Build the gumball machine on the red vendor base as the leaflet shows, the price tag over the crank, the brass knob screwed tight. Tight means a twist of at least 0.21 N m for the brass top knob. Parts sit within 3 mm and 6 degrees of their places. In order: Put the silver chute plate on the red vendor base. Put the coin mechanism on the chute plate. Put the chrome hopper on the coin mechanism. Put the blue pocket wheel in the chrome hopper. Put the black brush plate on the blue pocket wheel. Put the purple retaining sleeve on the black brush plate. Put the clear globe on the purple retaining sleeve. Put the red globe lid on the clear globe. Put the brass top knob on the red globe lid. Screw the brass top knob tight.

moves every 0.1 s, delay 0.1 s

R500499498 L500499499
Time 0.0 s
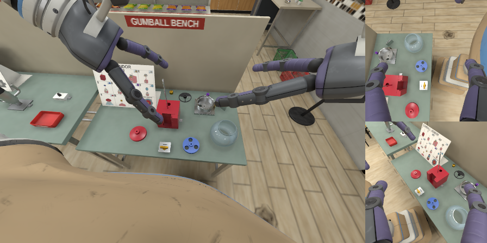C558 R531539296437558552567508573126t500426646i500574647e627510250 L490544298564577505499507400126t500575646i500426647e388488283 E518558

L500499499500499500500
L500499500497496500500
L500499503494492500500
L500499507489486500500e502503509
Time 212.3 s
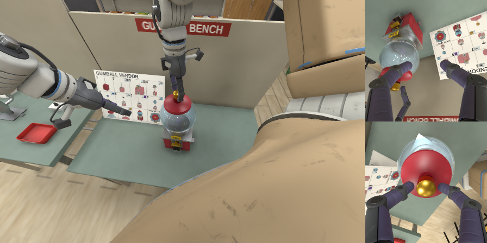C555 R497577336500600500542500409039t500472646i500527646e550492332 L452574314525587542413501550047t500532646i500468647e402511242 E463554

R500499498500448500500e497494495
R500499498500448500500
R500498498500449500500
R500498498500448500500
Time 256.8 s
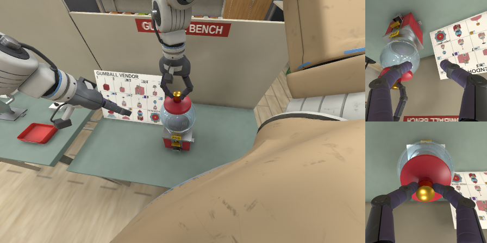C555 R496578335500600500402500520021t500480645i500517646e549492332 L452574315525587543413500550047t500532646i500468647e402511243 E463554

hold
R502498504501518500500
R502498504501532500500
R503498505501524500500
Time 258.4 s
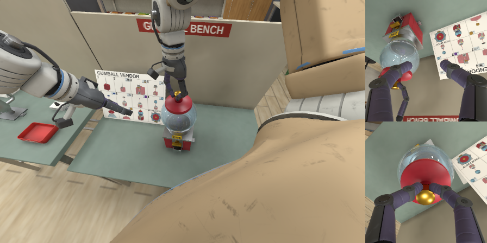C555 R495578334499600499431500572009t500487643i500512645e550494334 L453574315525587543413501550047t500532646i500468647e404511244 E463554

Rt500505498i500491497
Rt500499500i500501500
Rt500497500i500503500
Rt500496499i500503499
Rt500492500i500508499
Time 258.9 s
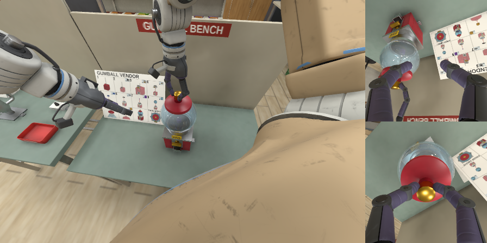C555 R496578335499600500432500573024t500480645i500520647e550494334 L453574315525587542413500550047t500532646i500468647e403511243 E463554

Rt500491500i500507498
Rt500490501i500507499
R500498497500496500500t500497501i500503500
R500498498500477500500t500501501i500500501
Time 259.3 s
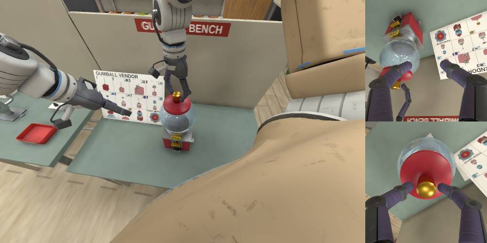C555 R496578335500600500431500573042t500470645i500528646e549494333 L452574314525587542413500550047t500532646i500468647e401511242 E463554

R500499498500458500500
R500499498500449500500t500502500e497495496
R501499499500446500500
R500498499500446500500
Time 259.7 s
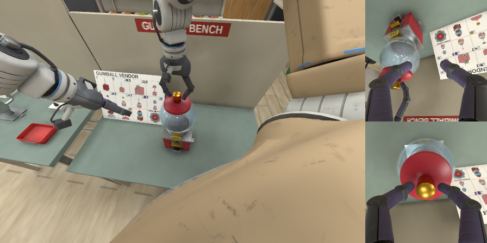C555 R496578335500600500402500520039t500472646i500527647e549493332 L452574314525587542413500550047t500532646i500468647e401511242 E463554

R500499498500449500500e496495495
R500498498500469500500
R500498498500488500500
hold
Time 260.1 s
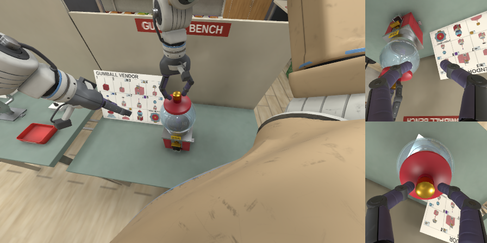C555 R496578335500600500407500463039t500472646i500527647e549490330 L452574314525587542413500550047t500532646i500468647e401511242 E463554

Rt500505500i500495500
hold
Ri500495500
Rt500499500i500495500
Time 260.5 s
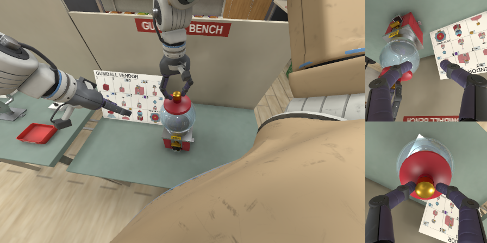C555 R496578335500600500407500463032t500475646i500523647e549490330 L452574314525587542413500550047t500532646i500468647e401511242 E463554

Ri500495500
Ri500495500
Rt500505499i500494498
Rt500515495i500481492
Rt500524491i500469484
Rt500525490i500466482
R501498498501503500500i500466482
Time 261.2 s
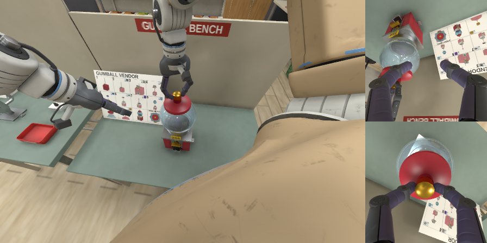C555 R496578335500600500407500463025t500477645i500519646e549490330 L452574314525587542413500550047t500532646i500468647e401511242 E463554

R500498498501516500500t500524490
R500498498500529500500
R500498498500523500500
hold
